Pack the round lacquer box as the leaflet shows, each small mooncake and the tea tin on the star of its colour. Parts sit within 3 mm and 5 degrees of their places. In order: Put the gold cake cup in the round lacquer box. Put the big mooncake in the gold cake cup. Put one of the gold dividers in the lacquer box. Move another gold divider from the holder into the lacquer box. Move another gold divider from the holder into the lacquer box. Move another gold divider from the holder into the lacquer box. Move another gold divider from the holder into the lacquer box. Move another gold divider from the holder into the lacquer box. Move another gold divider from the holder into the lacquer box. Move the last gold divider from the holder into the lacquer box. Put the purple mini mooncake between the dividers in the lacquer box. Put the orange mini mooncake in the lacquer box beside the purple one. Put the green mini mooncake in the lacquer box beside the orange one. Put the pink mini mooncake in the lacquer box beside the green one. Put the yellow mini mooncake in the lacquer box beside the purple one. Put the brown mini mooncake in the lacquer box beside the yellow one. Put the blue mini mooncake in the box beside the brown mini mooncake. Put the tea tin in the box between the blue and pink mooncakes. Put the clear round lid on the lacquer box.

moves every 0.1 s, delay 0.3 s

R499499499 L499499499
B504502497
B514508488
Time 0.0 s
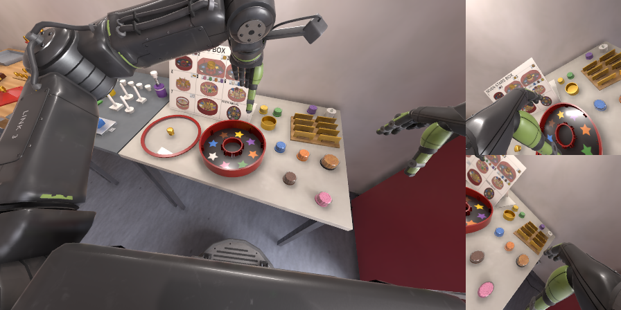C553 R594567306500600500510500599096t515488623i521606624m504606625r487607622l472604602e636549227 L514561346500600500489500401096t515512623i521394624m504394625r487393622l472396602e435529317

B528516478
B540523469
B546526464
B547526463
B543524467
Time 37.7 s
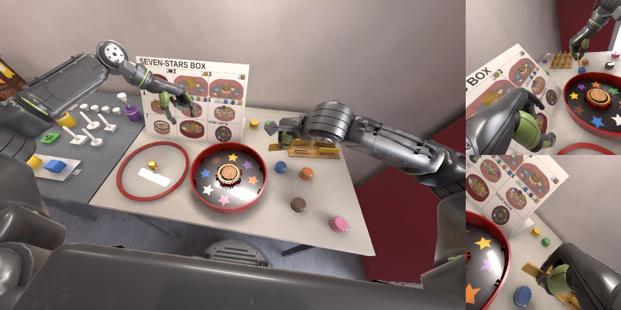C553 R540597333500600503492497600000t515539624i516554626m506545564r490542557l478541552e613566284 L459587355520594471416501445033t515486624i515420625m506457574r490460566l478461560e389554294

R476513487500496500500
R487513493500497500500
R495508496500498501500
hold
R501499499
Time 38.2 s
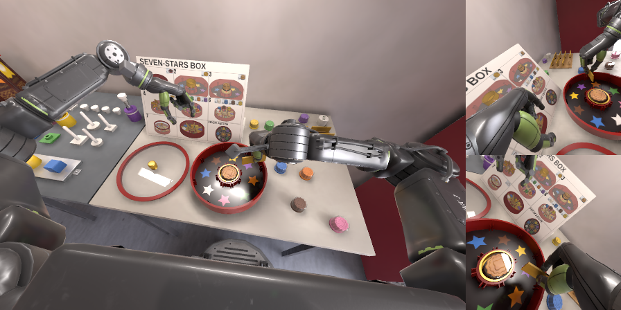C553 R519602324500600503483497598000t515539624i516554626m506545563r490542557l478542552e599571294 L459587354520594471416501445033t515486624i515420625m506457574r490460566l478461560e389554293

hold
hold
hold
R502499499501500500500
hold
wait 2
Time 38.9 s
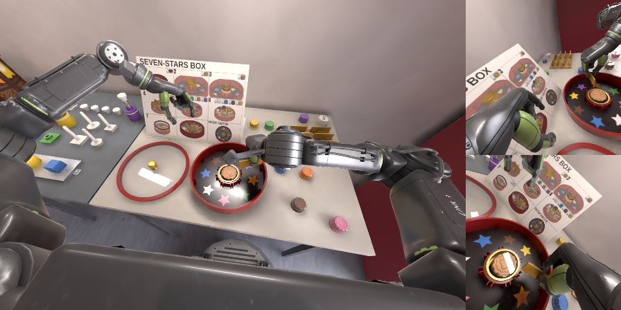C553 R517604323499600503481497598000t515539624i516554626m506545563r490542557l478542552e598572294 L459587354520594471416501445033t515486624i515420625m506457574r490460566l478461560e389554293

R501499499502500500500t500507498r500501499
R502500497507499501500
R503501496508499501500
R503502497
R501503498
R500503499
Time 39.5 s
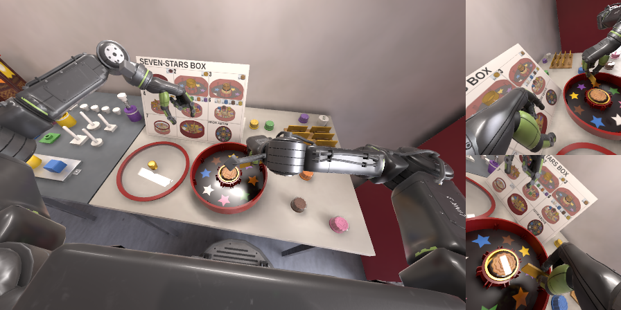C553 R518605323498600510480490598000t514539624i516553625m506545563r490543556l478542551e599573293 L459587354520594471416501445033t515486624i515420625m506457574r490460566l478461560e389554293

R501503499
R502504499
R502504499e502499499
R502505499
R502505500
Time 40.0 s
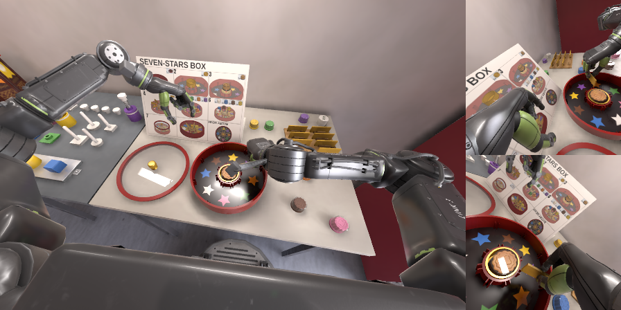C553 R518607323498599512480488597000t514539624i516553625m506545563r490543556l478542551e600575292 L459587354520594471416501445033t515486624i515420625m506457574r490460566l478461560e389554293

R501504499
R501504499
R501504499
R501504499
R501499499
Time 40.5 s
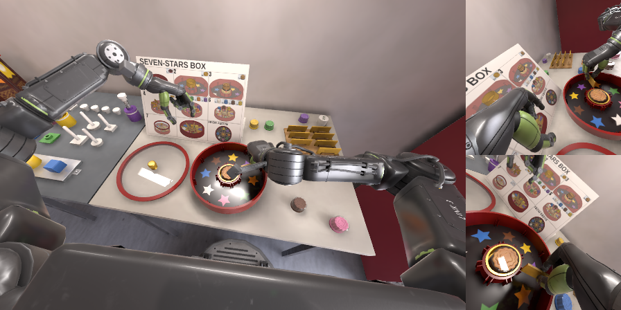C553 R519609323498599512480488597000t514539624i516553625m506545563r490543556l478542551e601575291 L459587354520594471416501445033t515486624i515420625m506457574r490460566l478461560e389554294

hold
hold
hold
Rt502507498
hold
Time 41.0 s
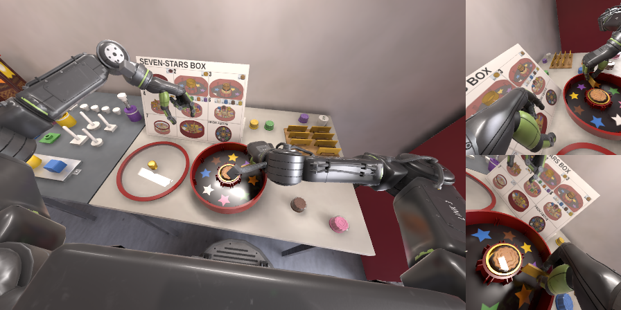C553 R519610323498599512480488597000t514539624i516553625m506545563r490543556l478542551e601576291 L459587355520594471416501445033t515486624i515420625m506457574r490460566l478461560e389554293

hold
R501496499
R501491499
R500492499
R500496499
hold
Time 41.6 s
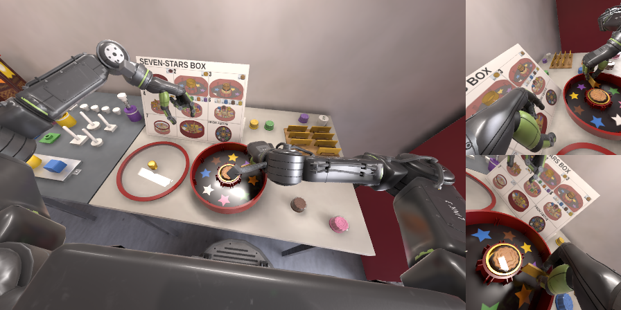C553 R519610323498599512480488597000t514539624i516553625m506545563r490543556l478542551e601576291 L459587354520594471416501445033t515486624i515420625m506457574r490460566l478461560e389554294

hold
hold
R500499499499502500500
R499500500498505500500
R499501501499505500500
R501503500
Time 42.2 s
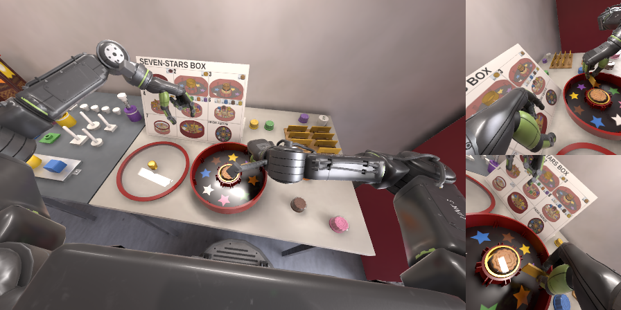C553 R519608323499599511481489597000t514539624i516553625m506545563r490543556l478542551e600575292 L459587354520594471416501445033t515486624i515420625m506457574r490460566l478461560e389554294

R502504499500501500500
R503503499
R503503500
R502504500
R501504499
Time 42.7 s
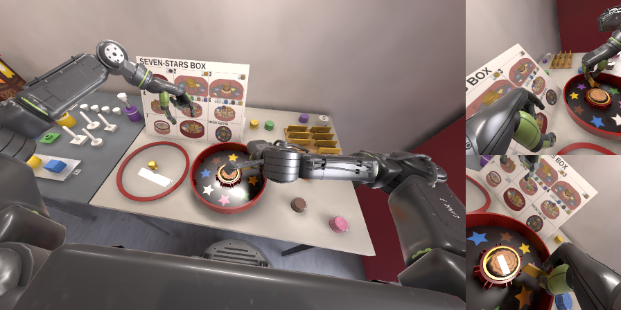C553 R518609323499600510486490599000t514539624i516553625m506545563r490543556l478542551e598576293 L459587354520594471416501445033t515486624i515420625m506457574r490460566l478461560e389554293

R501504499
R501504499
R501504499
R501504499
R501504499
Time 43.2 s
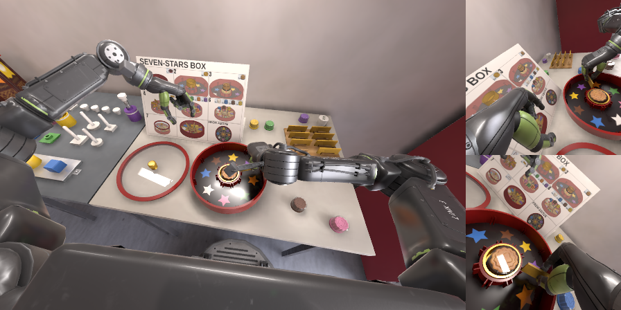C553 R519612324499600510486490599000t515539624i516553625m506545563r490543556l478542551e599577292 L459587355520594471416501445033t515486624i515420625m506457574r490460566l478461560e389554294

R500504499
R500504499
R501504499
R501504499
R501504499t503508498
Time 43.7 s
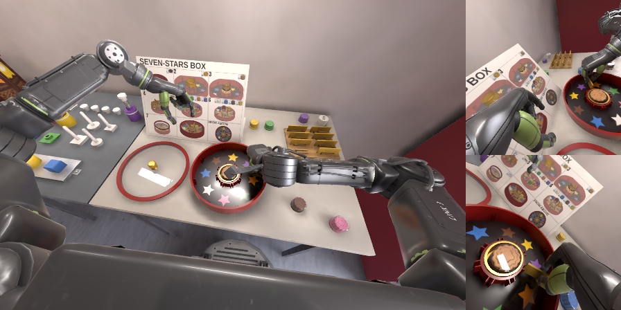C553 R519615323499600510486490599000t515539624i516553625m506545563r490543556l478542551e599579291 L459587355520594471416501445033t515486624i515420625m506457574r490460566l478461560e389554294

R500504499
R501503499
hold
R501499499
hold
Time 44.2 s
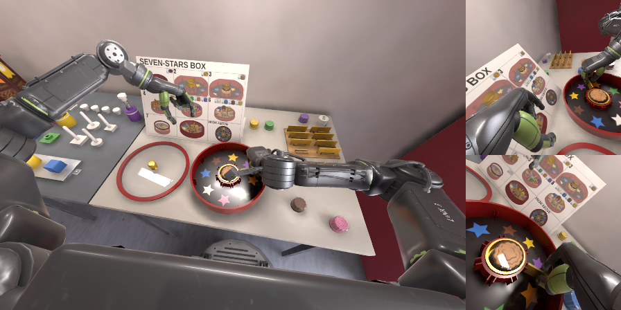C553 R519617324499600510486490599000t515539624i516553625m506545563r490543556l478542551e599580290 L459587355520594471416501445033t515486624i515420625m506457574r490460566l478461560e389554294

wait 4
R500499499t501504499i501496499
R500498499t500501500i500499500
Rt500498500i500502500
R501498499t500496500i499504500
R501496499t500495499i499506499m500500502r500499502l500499501
R501493499t500496500
R501488499t500499500m500499507r500498506l501498505
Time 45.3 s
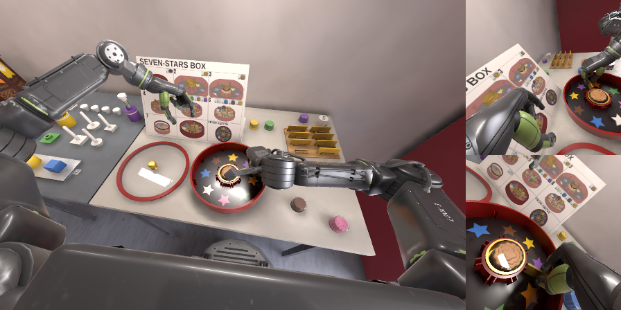C553 R519617323499600510486490599000t515537625i516554626m506545563r490543556l478542551e599580290 L459587355520594471416501445033t515486624i515420625m506457574r490460566l478461560e389554294

R502483500t500497500i499505500m500499504r500499504l500500504
R508480502499501500500m500498505l500499503
R516478504m500499504r500500502l500500502
R530479507499502500500r500500502
R542482511499503500500m500500502r500500502l501500502
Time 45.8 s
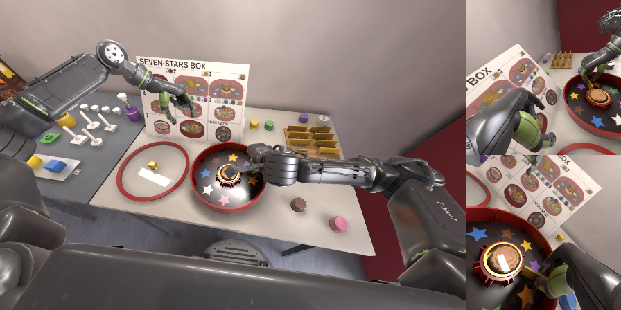C553 R519612324499600510486490599005t515533624i516561625m507544569r490540562l478540556e599578291 L459587354520594471416501445033t515486624i515420625m506457574r490460566l478461560e389554294

R548487513498504500500m500501502r500500502
R549490513498503500500r500500502e534483470
R549493513498503500500l500500501e532483468
R550495514499503500500
R550497514499503500500
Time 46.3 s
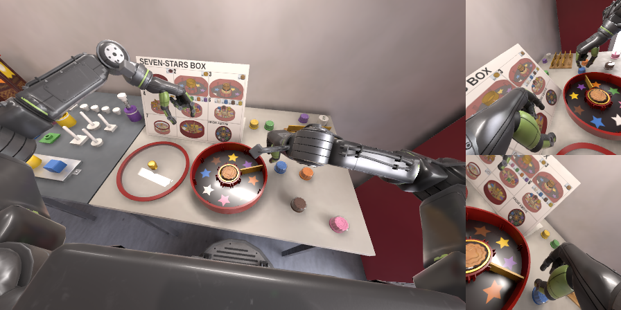C553 R536602328500600507491493599008t515530624i515564625m507543573r490541564l479539558e612571283 L459586354520594471416501445033t515486624i515420625m506457574r490460566l478461560e389554294

R550498513499504500500
R549500513498504500500
R549502513498503500500
R549504513499503500500
R548505513499503500500
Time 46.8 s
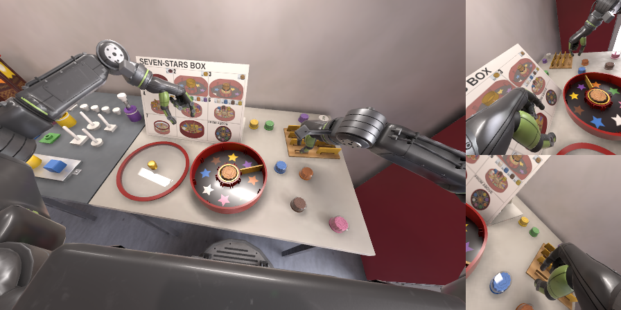C553 R563600336500600505497495600008t515530624i515564625m507543574r490541566l478539559e626564266 L459586355520594471416501445033t515486624i515420625m506457574r490460566l478461560e389554294

R543508511499503499500
R537510509499503499500
R525511506499503500500
R514511503
R506507501500501500500
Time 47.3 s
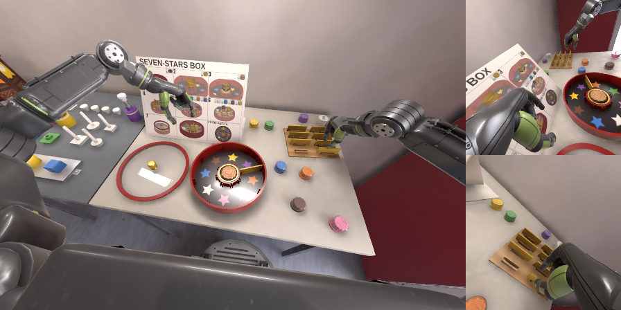C553 R588603344500600502502498600008t515530624i515564625m507543574r490541566l478539559e631561255 L459586355520594471416501445033t515486624i515420625m506457574r490460566l478461560e389554294

hold
hold
R499499499
hold
hold
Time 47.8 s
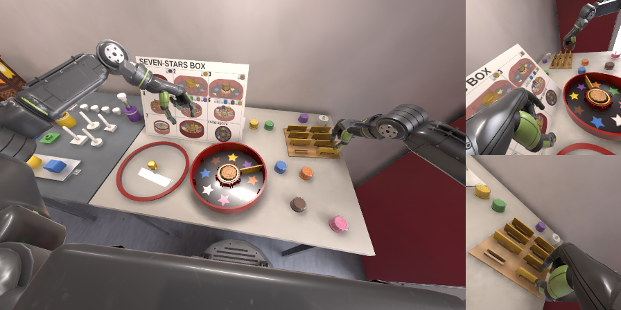C553 R596607346499600501505500600008t515530624i515564625m507543574r490541566l478539559e632562254 L459586355520594471416501445033t515486624i515420625m506457574r490460566l478461560e389554294

R499499499
R498499499
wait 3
R500505498
R500511498
R499514498
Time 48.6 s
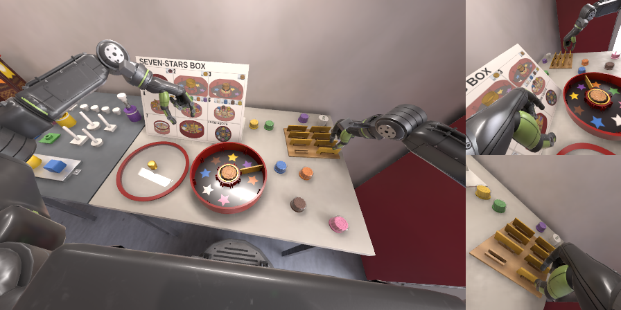C553 R596608346499600501505499600008t515530624i515564625m507543574r490541566l478539559e632562254 L459586355520594471416501445033t515486624i515420625m506457574r490460566l478461560e389554294

R499513499t500505500i500497500e499501502
R500510499
R500505499i500496500
Rt500504500i500496500
R499500499t500504500
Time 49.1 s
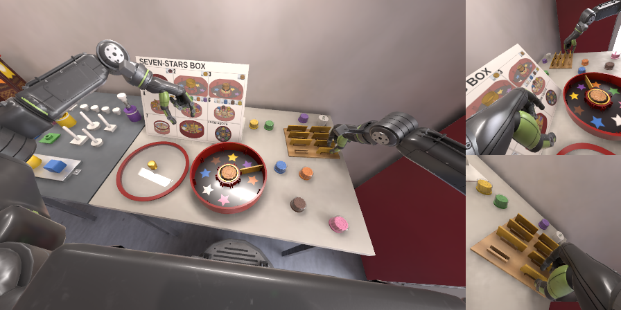C553 R596613346499600500505500600007t515531624i515563625m507543574r490541566l478539559e631563254 L459586355520594471416501445033t515486624i515420625m506457574r490460566l478461560e389554294

Rt500504500i500496500
Rt500504500i500496500
Rt500504500i500496500
Rt500499500i501496500
R500498499t500503499i500497499
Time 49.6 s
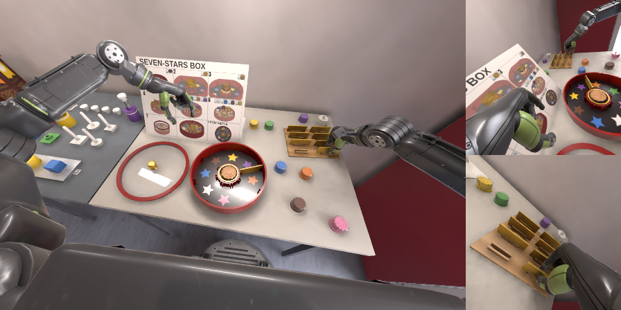C553 R596615346500600501505499600000t515538624i516558625m507544574r490541566l478539559e631564254 L459586355520594471416501445033t515486624i515420625m506457574r490460566l478461560e389554294

R500496499t501508497i501493497m500500498r500500498l501500498
R500492499t501510496m500500497r500500497
R500488500t501509497i501493498m500500497l501500497
R499484499m500500497r500500497
R492479496500502500500m500500497r500500497l500500498
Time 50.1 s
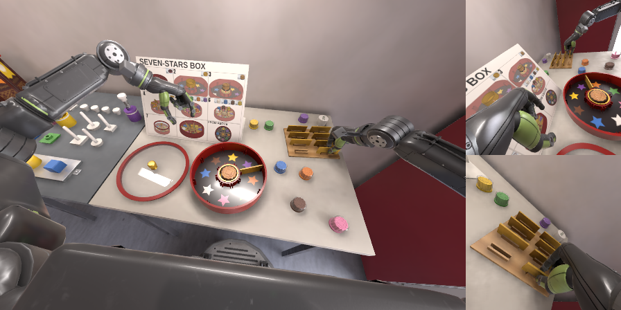C553 R596615346500600501505499600000t515539624i516554625m507544574r490541565l478539559e631563254 L459587355520594471416501445033t515486624i515420625m506457574r490460566l478461560e389554294

R483475492501505500500i501492497m500500497l500500498
R469475486501507500500m500500497r500500497l500501498
R457478480501508500500
R451483477501509499500m500500497r500501498l500501498
R449488476501509499500e487504530
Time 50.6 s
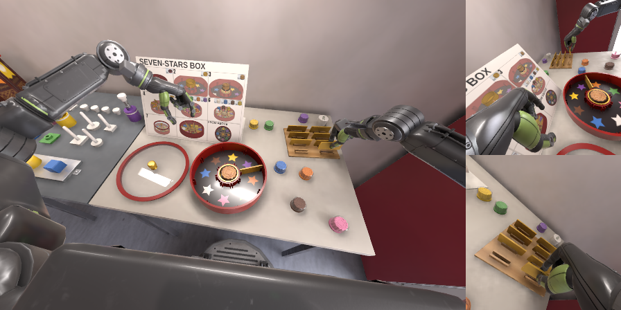C553 R592606344499600501509499600000t515540624i516555626m507544569r490540561l479540555e631561254 L459586355520594471416501445033t515486624i515420625m506457574r490460566l478461560e388554294

R449491476501509500500e482504536
R449493476501509500500m500501498r500501499l500501499e476506542
R449496476500508500500e469507546
R449497476500508500500e461502549
R449498476500509500500e456492550
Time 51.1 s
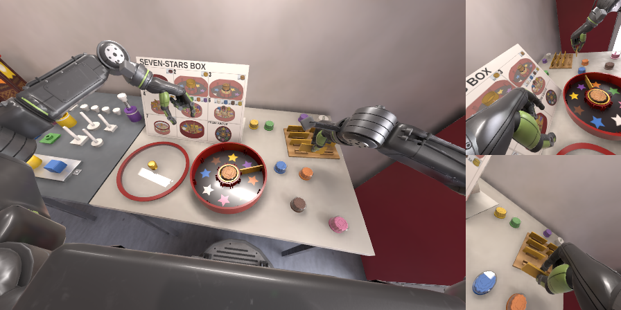C553 R567598332500600503525497597000t515540624i516554625m507544565r490541558l478541553e626563268 L459587355520594471416501445033t515486624i515420625m506457574r490460566l478461560e389554294

R449500475500509500500e448474550
R450502476501509500500e443457546
R452505477501509500500e436455539 Le500500500
R456507478501510500500e433463529
R461510481500509500500e439477520
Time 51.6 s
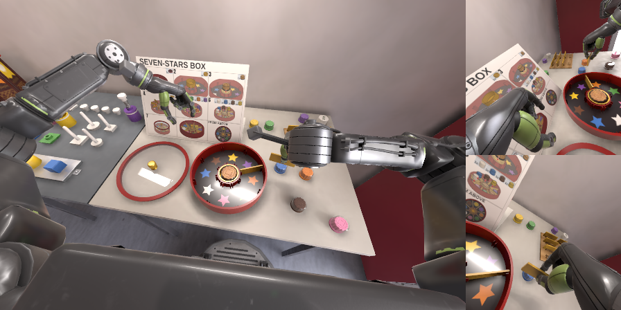C553 R539597319501600504540496592000t515540624i516554625m507545564r490542557l478542552e604559294 L459586355520594471416501445033t515486624i515420625m506457574r490460566l478461560e389554294

R472512486500507500500e453487511
R484511491500506500500e471491506
R494507495e485496502
R499501498500501501500
hold
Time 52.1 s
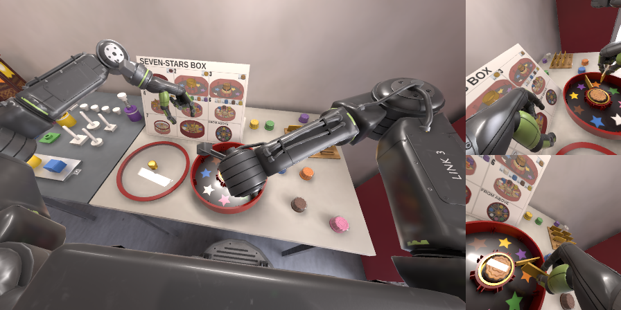C553 R517602309504600506554493584000t515540624i516554625m507545564r490542557l478542552e572542308 L459586354520594471416501445033t515486624i515420625m506457574r490460566l478461560e390554294

hold
hold
hold
hold
R502499499
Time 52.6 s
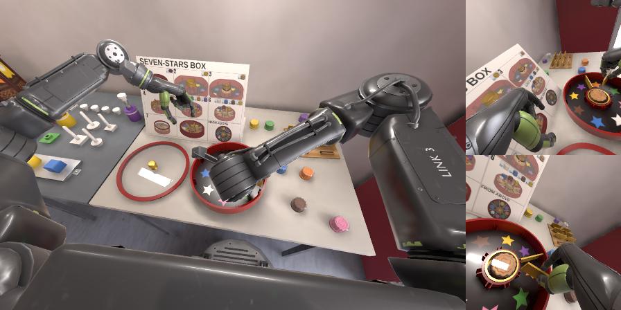C553 R515604308503600505557494582000t515540624i516554625m507545564r490542557l478542552e568542308 L460586354520594471416501445033t515486624i515420625m506457574r490460566l478461560e389554294

hold
hold
hold
R500499498502500499500
R500500497504500497500e488493501
R500501496504500497500e487490501
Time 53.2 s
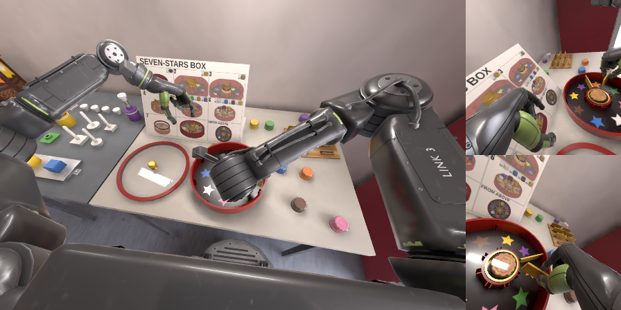C553 R515604308503600505556494582000t515540624i516554625m507545564r490542557l478542552e568542308 L459586354520594471416501445033t515486624i515420625m506457574r490460566l478461560e389554294

R501502497e493491500
R502502499e497492499
R502503499e496492499
R501503499e495492499
R502504499e496493499
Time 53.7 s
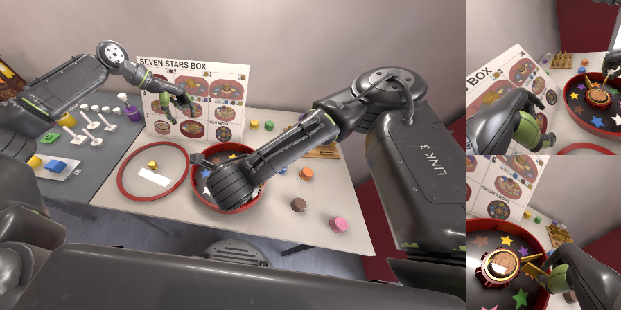C553 R515605307506599510556488582000t515540624i516554625m507545564r490542557l478542552e564539308 L459587354520594471416501445033t515486624i515420625m506457574r490460566l478461560e389554294

R502504498e497496499
R502504498
R501504498
R501505499
R501505499
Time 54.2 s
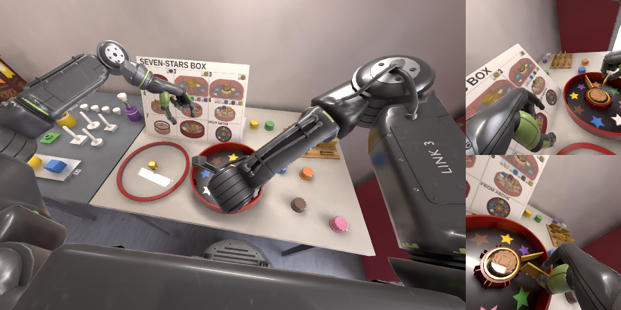C553 R515607307507599510556488582000t515540624i516554625m507545564r490542557l478542552e562535308 L459587354520594471416501445033t515486624i515420625m506457574r490460566l478461560e389554294

R501504499
R501504499
R501504499
R501504499
R501504499
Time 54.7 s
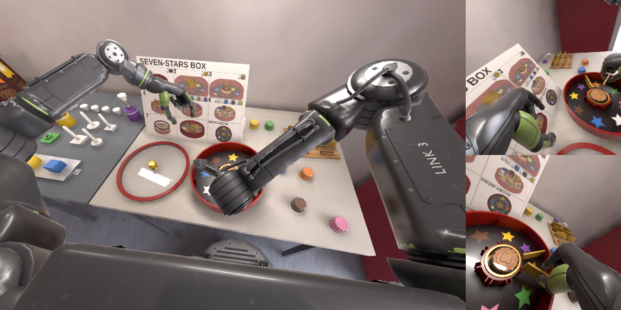C553 R515610307507599510556488582000t515540624i516554625m507545564r490542557l478542552e562537308 L459586354520594471416501445033t515486624i515420625m506457574r490460566l478461560e389554294

R501504499
R501504499
R501504499
R501504499
R501504499t502508498r499501499
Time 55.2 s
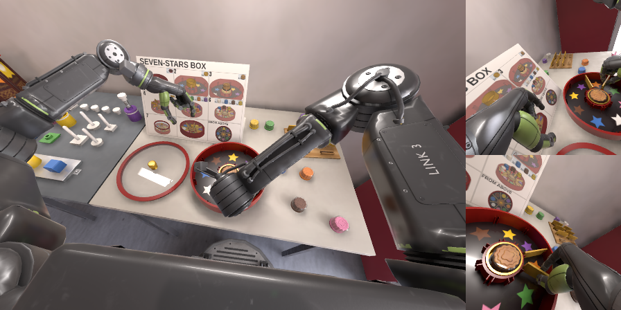C553 R515613307507599510556488582000t515540624i516554625m507545564r490542557l478542552e561539308 L459586354520594471416501445033t515486624i515420625m506457574r490460566l478461560e389554294

R501504499
R501503499
hold
R501500499
hold
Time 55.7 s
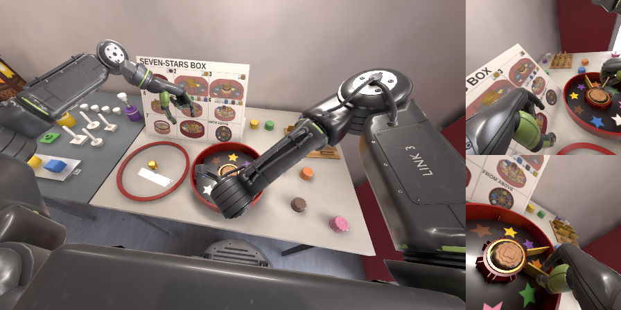C553 R515615307507599510556488582000t515540624i516554625m507545564r490543557l478542552e561541309 L460586355520594471416501445033t515486624i515420625m506457574r490460566l478461560e389554294

hold
Rt501504499i501496499
R501498499t500499500i500499500
Rt500498500i500502500
Rt500496500i499504500
R501496499t500496500i499505500
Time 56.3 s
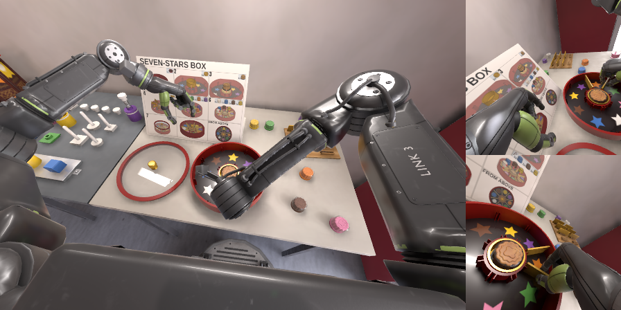C553 R515616306507599510556488582000t515539625i516555625m507545564r489543557l478542552e560541309 L460586354520594471416501445033t515486624i515420625m506457574r490460566l478461560e389554294

R500492499t500496500m500500501r500500501l500500501
R500488499m500500502r500500502l500498503
R502484500t500496500i499504500m500497505r500498506l500499503
R508480505500497500500i500503500m500498505r500499504l501498505
R515477512499495500500m500500503r500501504l501500503
